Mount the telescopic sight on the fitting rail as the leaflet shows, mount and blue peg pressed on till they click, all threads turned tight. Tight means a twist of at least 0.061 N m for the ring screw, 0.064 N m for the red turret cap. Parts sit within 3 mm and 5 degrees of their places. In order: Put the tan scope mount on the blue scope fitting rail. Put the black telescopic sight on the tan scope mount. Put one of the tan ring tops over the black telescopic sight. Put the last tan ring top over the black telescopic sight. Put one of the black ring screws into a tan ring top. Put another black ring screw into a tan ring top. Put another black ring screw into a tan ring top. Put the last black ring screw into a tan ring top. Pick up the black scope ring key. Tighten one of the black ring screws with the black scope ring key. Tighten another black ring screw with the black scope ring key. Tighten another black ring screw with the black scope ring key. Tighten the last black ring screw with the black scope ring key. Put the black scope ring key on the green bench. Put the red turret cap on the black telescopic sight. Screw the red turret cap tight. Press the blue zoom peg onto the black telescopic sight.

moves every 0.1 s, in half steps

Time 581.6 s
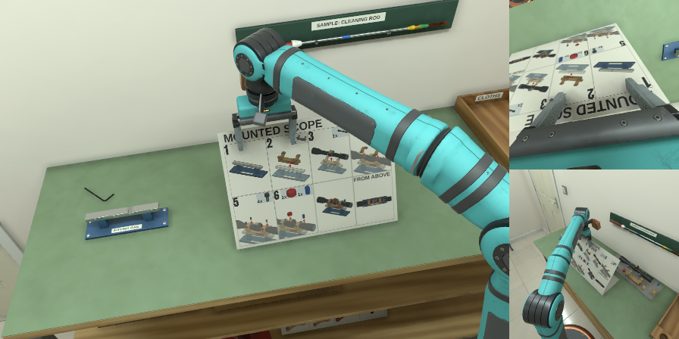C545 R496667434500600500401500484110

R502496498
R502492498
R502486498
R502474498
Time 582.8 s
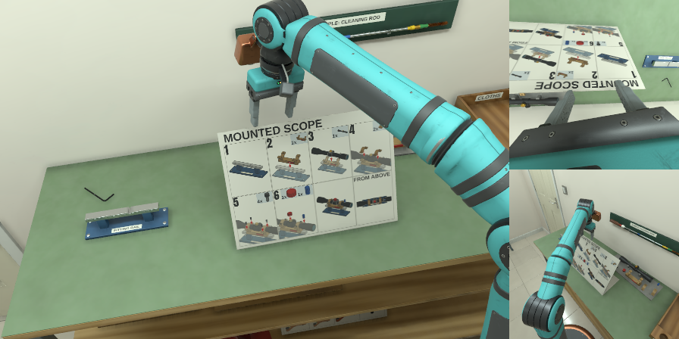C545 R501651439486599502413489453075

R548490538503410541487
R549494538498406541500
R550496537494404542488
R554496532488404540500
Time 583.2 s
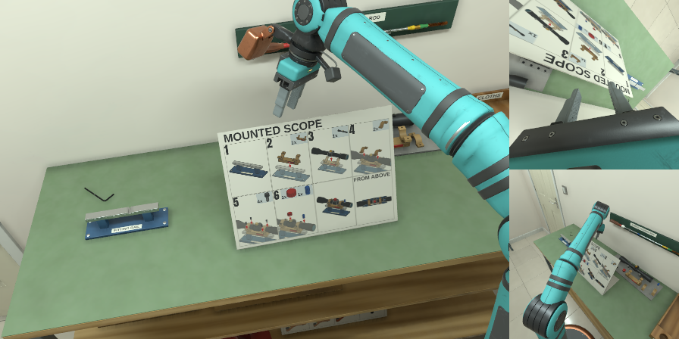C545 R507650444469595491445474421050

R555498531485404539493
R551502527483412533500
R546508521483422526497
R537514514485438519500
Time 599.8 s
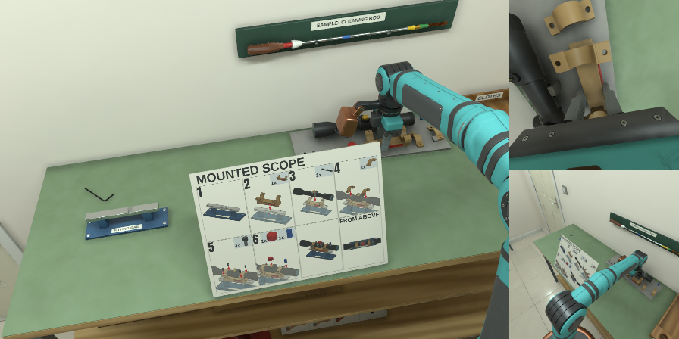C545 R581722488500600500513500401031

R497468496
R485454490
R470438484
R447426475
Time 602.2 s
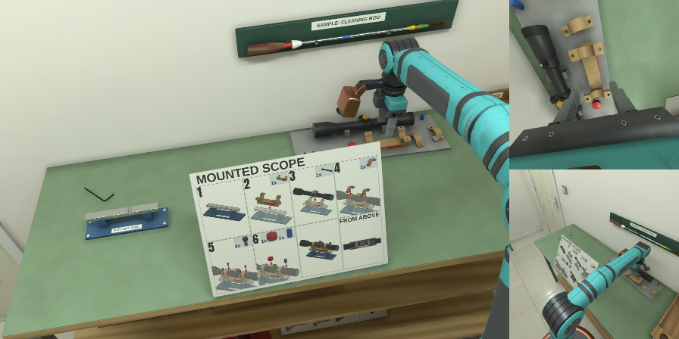C545 R581705488500600499513500401056

hold
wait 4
R500500498
hold
hold
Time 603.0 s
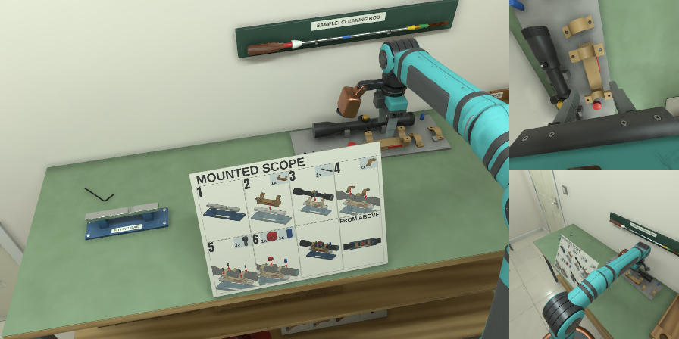C545 R581705488500600500513500401056

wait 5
R500506498
R500516498
R500536498502500500500
R498552498
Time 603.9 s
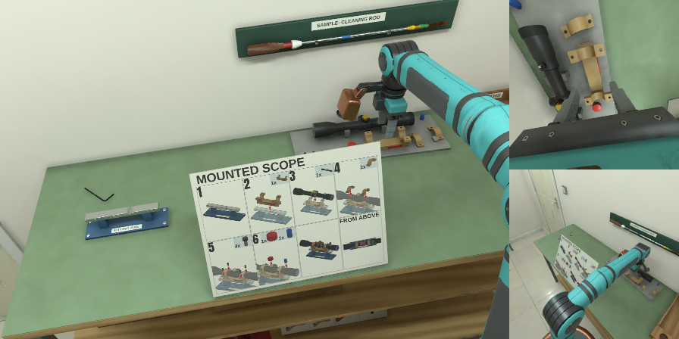C545 R581708488500600500513500401056

R498564498
R498566498
R500558498500498500500
R501544496
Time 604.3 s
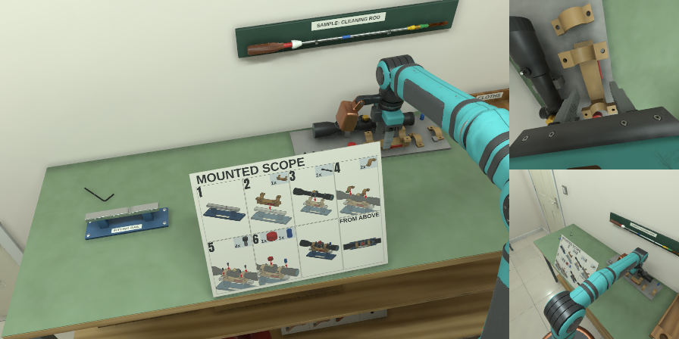C545 R581717488500600500513500401056

R500528498
R500516498
R500508498
hold
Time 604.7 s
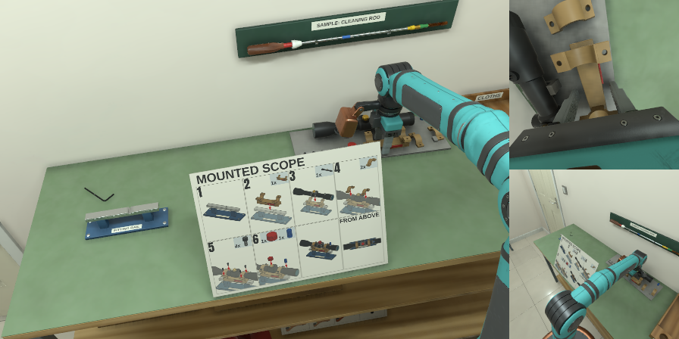C545 R581722488500600500514500401056

hold
hold
R500498498500500500460
R500498498500500500460
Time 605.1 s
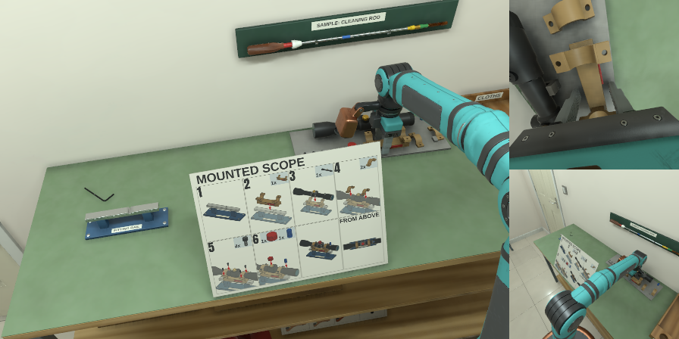C545 R581722488500600500514500401041

R500498498500500500460
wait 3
R500492498
R500488498
R500478498
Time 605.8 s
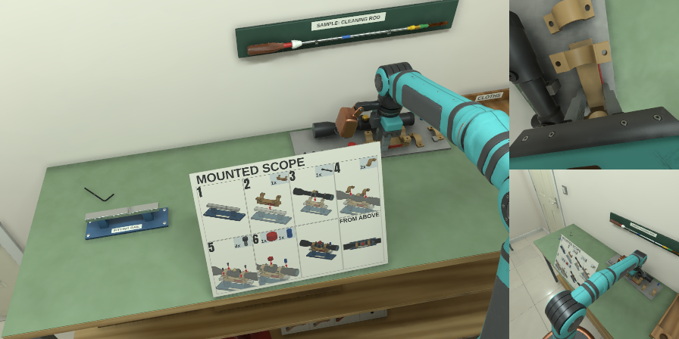C545 R580722488500600500514500401031

R498466498
R489452492
R476438486
R455426477
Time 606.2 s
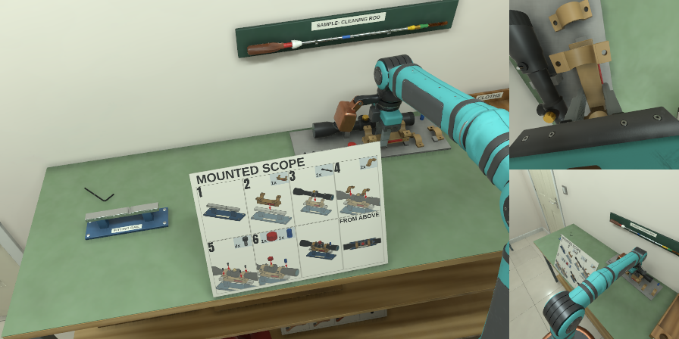C545 R578715487500600500514500401031

R434416468
R413410457
R402408452
R404414452
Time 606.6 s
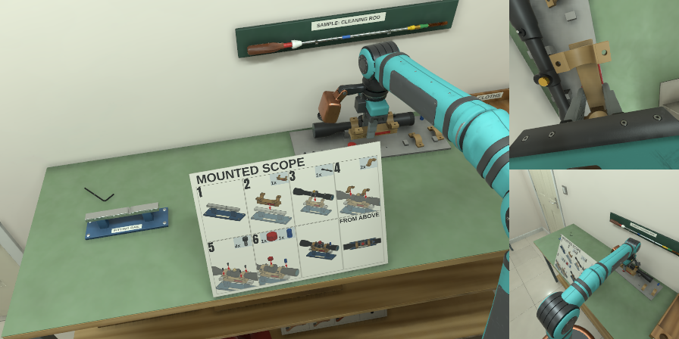C545 R565701481500600500514500401031

R413426457
R434446466500500500500
R455462477
R476476486
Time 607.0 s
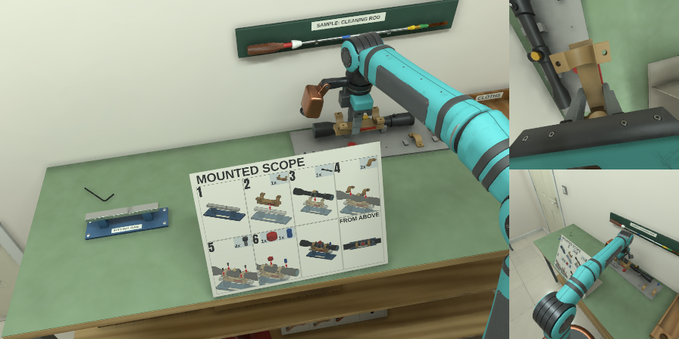C545 R554693476500600500514500401031

hold
R497492495
hold
hold
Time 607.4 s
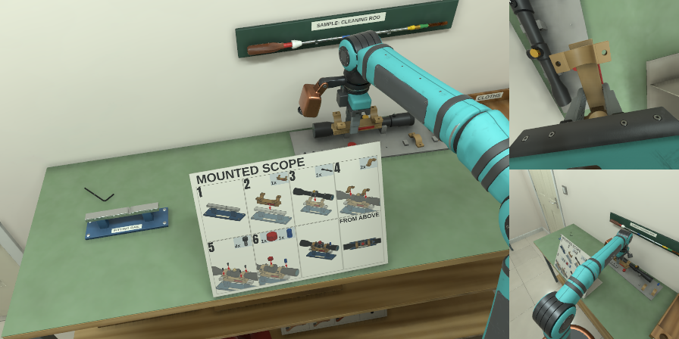C545 R553692475500600500514500401031

hold
B500501500
R502496498 B500508500
B500520500
B500535500
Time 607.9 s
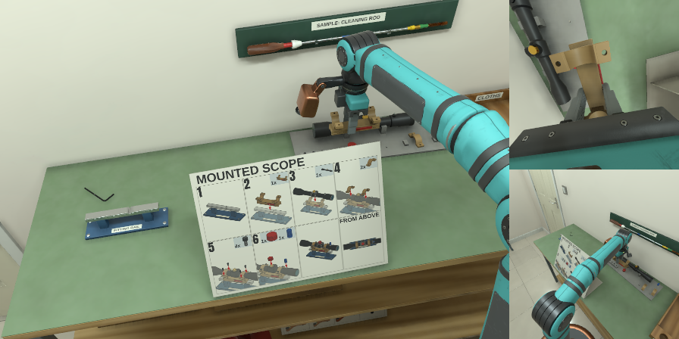C545 R551692475500600500514500401031

B500547500
B501556500
B501561500
B500562500
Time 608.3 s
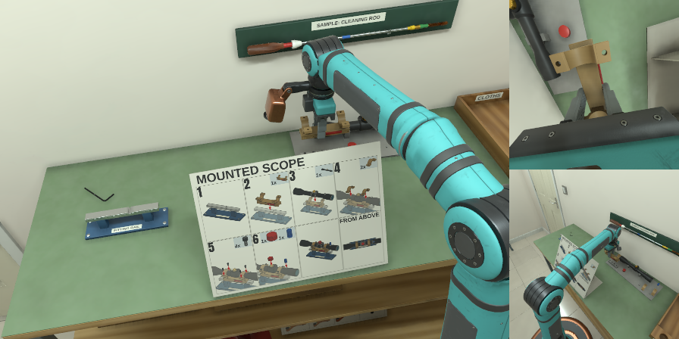C545 R528692471500600500514500401031

B500558500
B500550500
B500540500
B500527500
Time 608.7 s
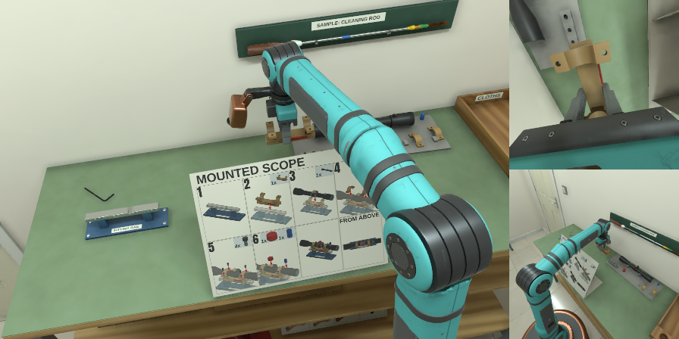C545 R506692468500600500514500401031

B500512500
hold
hold
R489496494 B500501500
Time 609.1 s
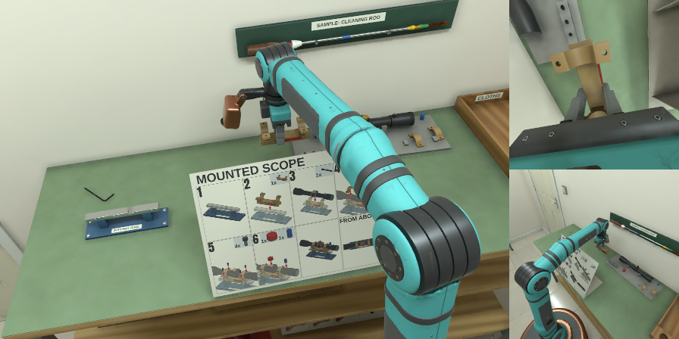C545 R504692467500600500514500401031

R475498490
R452498485
R432500478
R403502472500498502500
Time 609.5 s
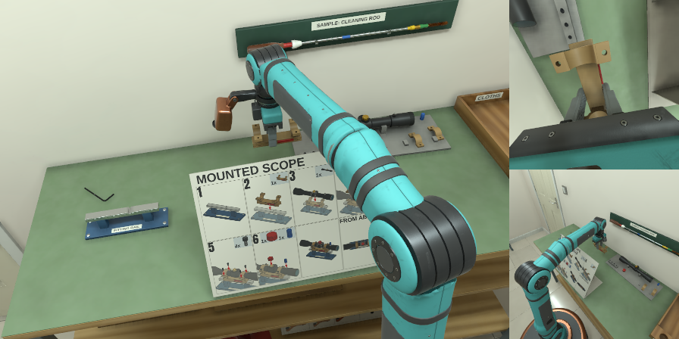C545 R497692466500600500514500401031

R378504465
R359504458
R347504453
R341504452499498504500
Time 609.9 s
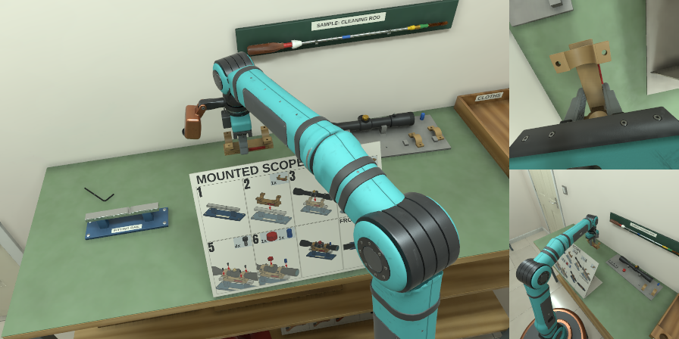C545 R477694460500600500515500401031

R339504452
R339504454
R339502453499500504500
R339504453
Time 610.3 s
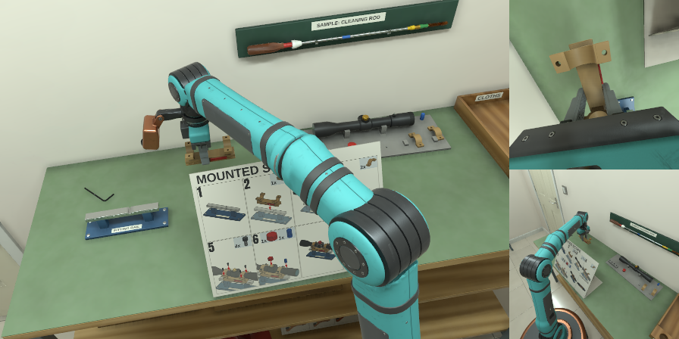C545 R451695453499600500515500401031

R341504453499498504500
R345504454
R351504454499498504500
R369502461
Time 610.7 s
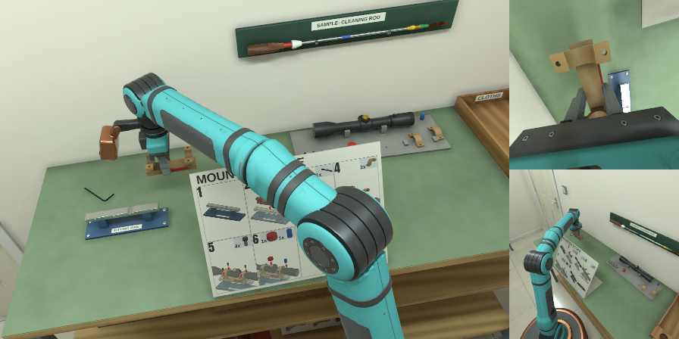C545 R426696446498600500516500401031

R390502466
R419498474
R446498483
R469496489
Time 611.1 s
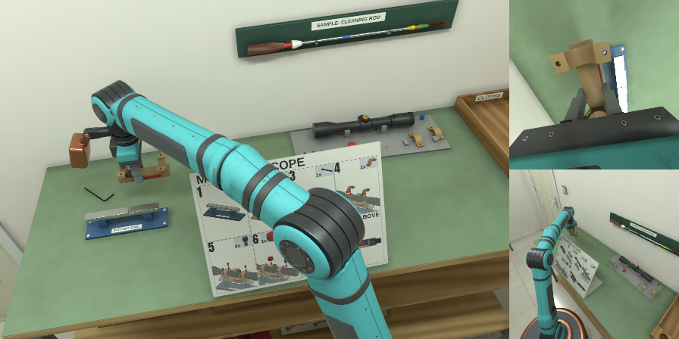C545 R411697441497600500516500401031

hold
hold
hold
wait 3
R504494501
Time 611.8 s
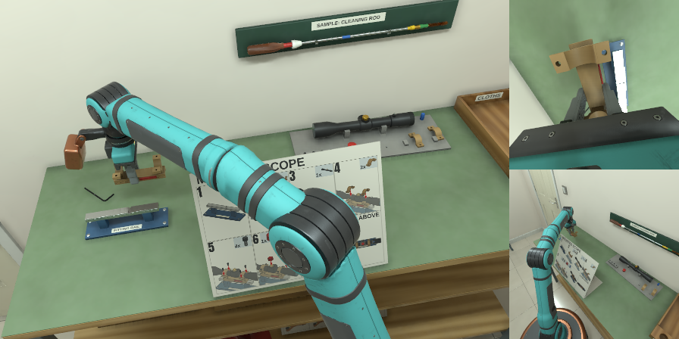C545 R409697441497600499516500401031

hold
hold
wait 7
R498498489
R489504478
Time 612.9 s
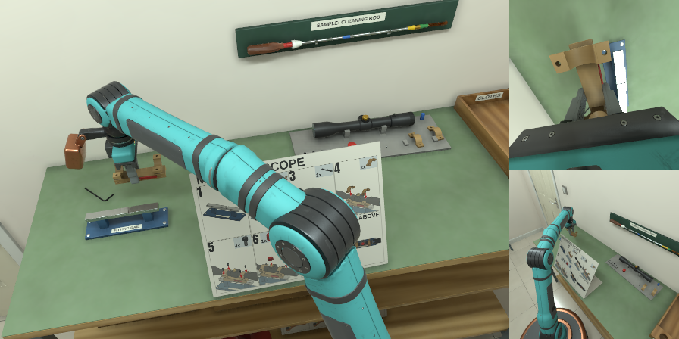C545 R409697441497600499516500401031

R476512460
R463520443
R453528429
R450532425
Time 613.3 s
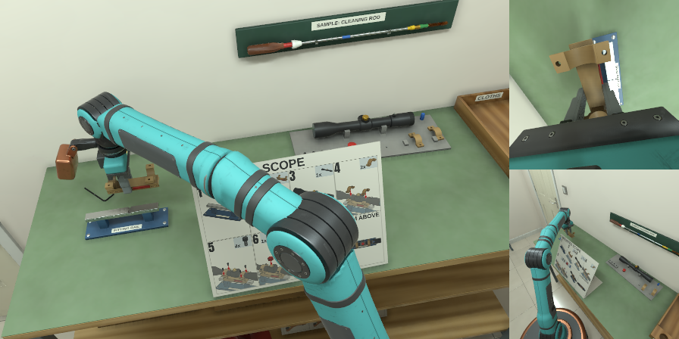C545 R404700434497600500516500401031

R455536430500498502500
R465536443
R478538464
R489534480
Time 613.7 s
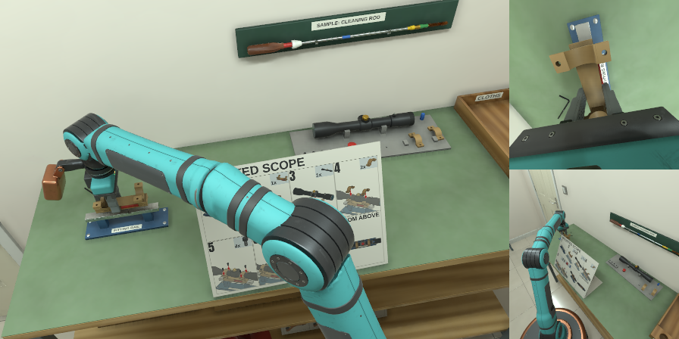C545 R398706425496600500517500401031

R495528491
R501518496
hold
R502500498
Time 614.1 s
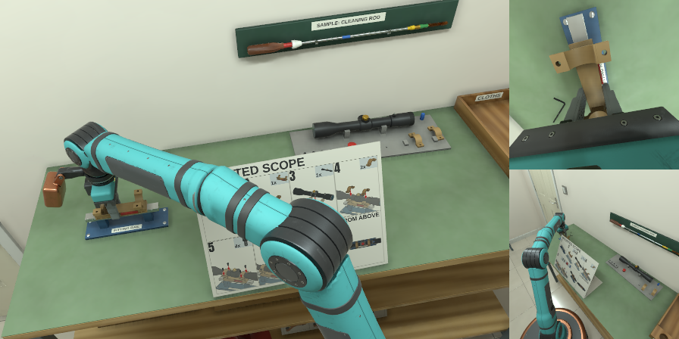C545 R396711423496600499517500401031

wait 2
R502500498
R502504498
R502508498
R502514498
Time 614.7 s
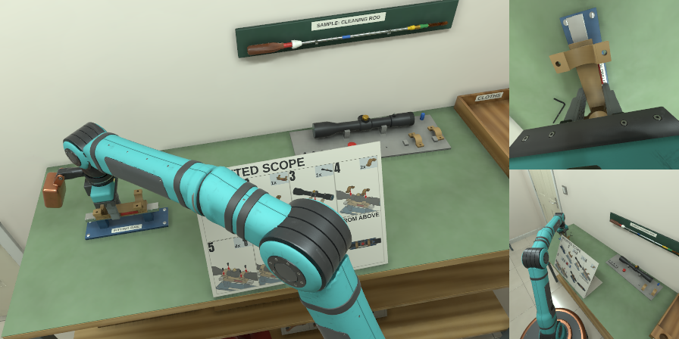C545 R396711423497600500517500401031

R502520498
R502524498
R502528498
R502530498
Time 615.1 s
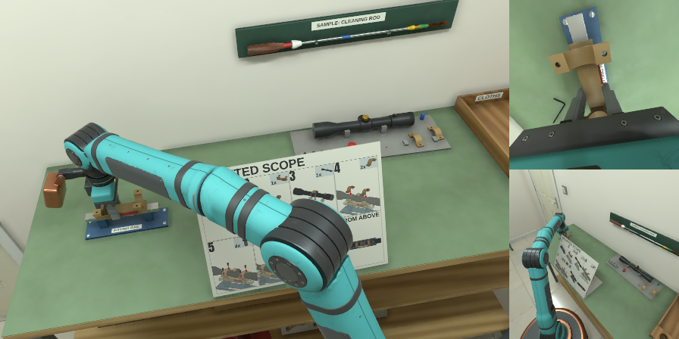C545 R396711423496600500517500401031

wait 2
R502524498
R503518496
R503510496
R503500496
R505494497
R504490499
hold
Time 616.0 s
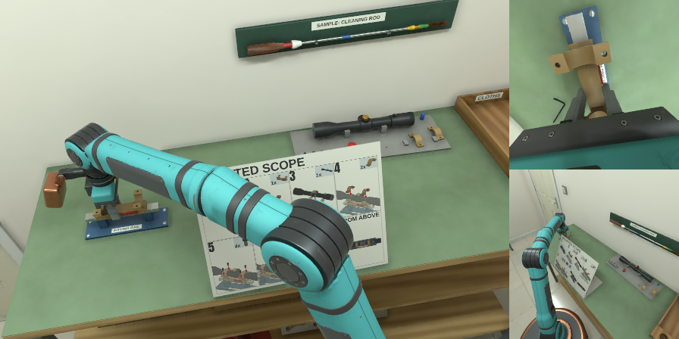C545 R396711423495600500517501401031

hold
hold
R503490496498500498534
hold
hold
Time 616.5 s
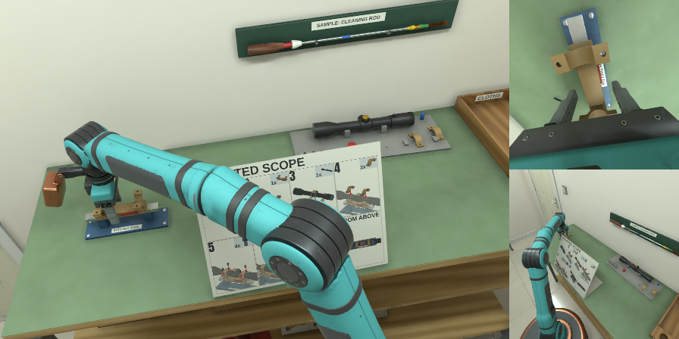C545 R396710423496600499517500401065

hold
hold
hold
R502492498
R502484498
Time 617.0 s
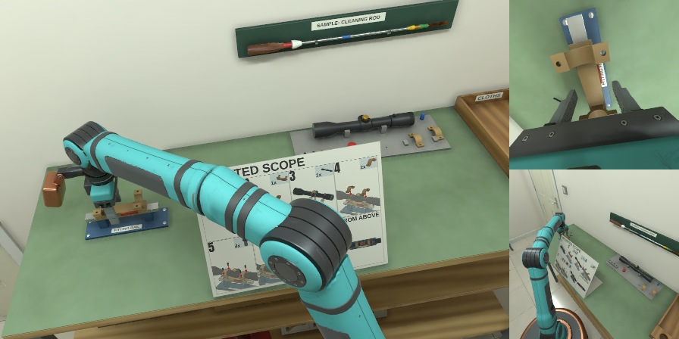C545 R396710423496600499517500401065

R502470498
R504454501
R511438504
R523430508502500500500
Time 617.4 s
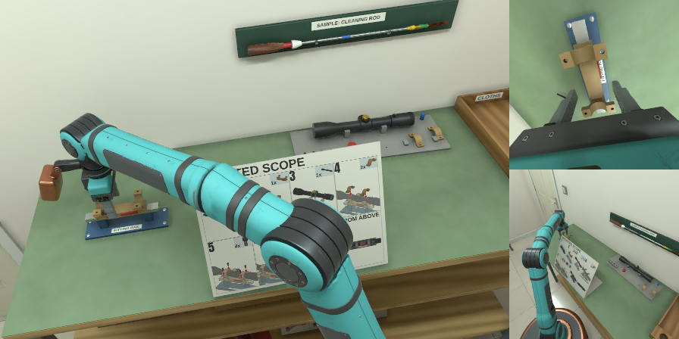C545 R397704424496600499517500401065

R543430520
R566438530
R596458545504500501500
R620474557504502499500
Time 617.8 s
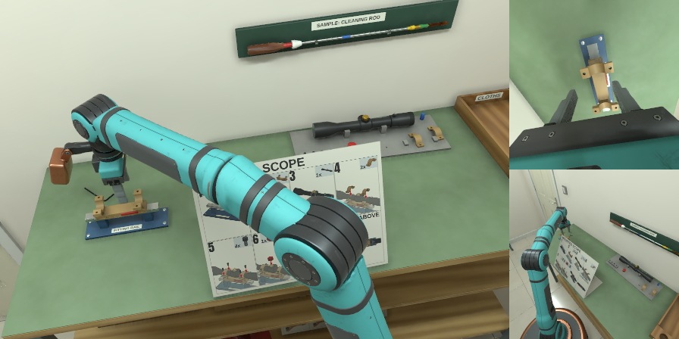C545 R405696428496600500517501401065

R639490565506502499500
R648498570
R652504572506502499500
R654504574506502499503
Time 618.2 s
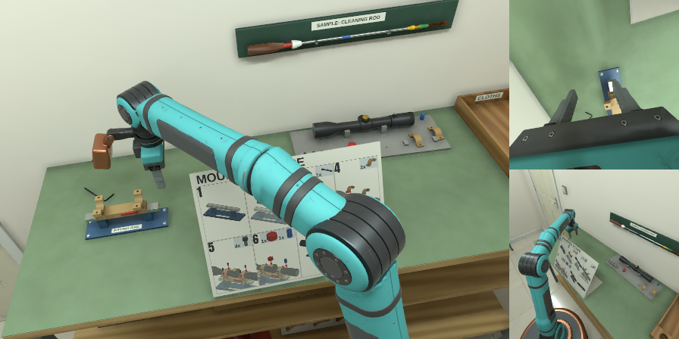C545 R430695440496600503516504401065

R656506574506502499500
R656506576506502499500
R656506575506502499500
R656504575506500499500
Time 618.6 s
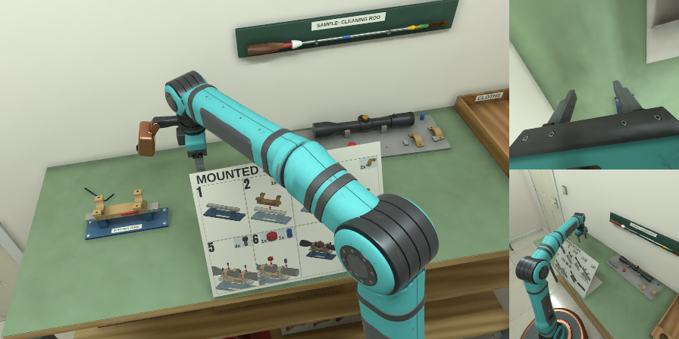C545 R454696452496600506515506401068

R657506574506500499500
R657504574506500499500
R656506575506502499500
R656506575506502499500
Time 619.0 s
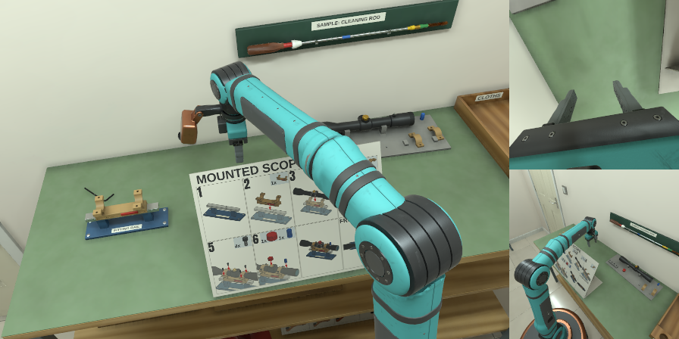C545 R479698464496600509515509401068

R659506575506502499500
R657506576506502499503
R657506575506502499500
R657506575506502499500
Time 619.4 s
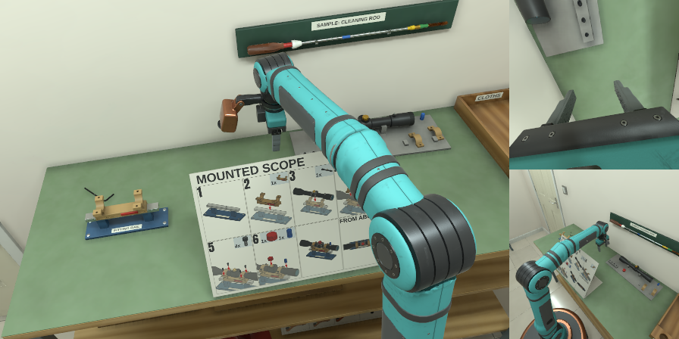C545 R503699476496599512514512402071

R657506577506502499500
R657506576508502499500
R655506576
R655506575506502499500
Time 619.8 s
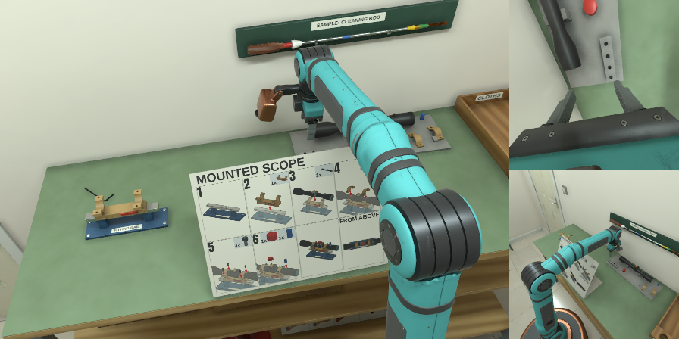C545 R527700488496599515513515402071

R655504577506502497500
R655506577506502497500
R652506574506502497500
R646506571506500499500
